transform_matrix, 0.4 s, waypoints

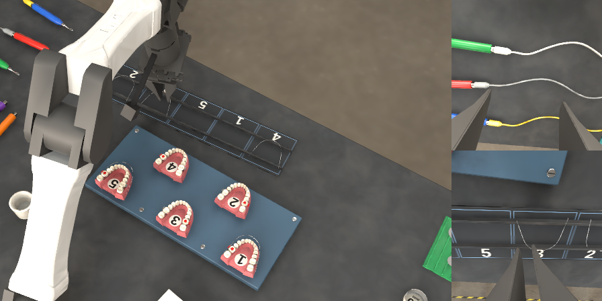R 502 -156 49, 22 8 -97, -42 91 -2, 13. L 399 293 113, -2 -1 -100, -1 100 -1, 75. Camera 19 -637 931, 44 31 -84, 62 -79 4
right matrix: -0.879 -0.424 0.217 0.502 -0.418 0.905 0.078 -0.156 -0.229 -0.022 -0.973 0.049; gripper: 0.013
left matrix: -1.000 -0.008 -0.020 0.399 -0.008 1.000 -0.010 0.293 0.020 -0.009 -1.000 0.113; gripper: 0.075

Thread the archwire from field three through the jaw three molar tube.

right matrix: -0.863 -0.460 0.209 0.514 -0.451 0.888 0.092 -0.154 -0.227 -0.015 -0.974 0.037
left matrix: -1.000 -0.008 -0.020 0.399 -0.007 1.000 -0.010 0.293 0.020 -0.009 -1.000 0.113
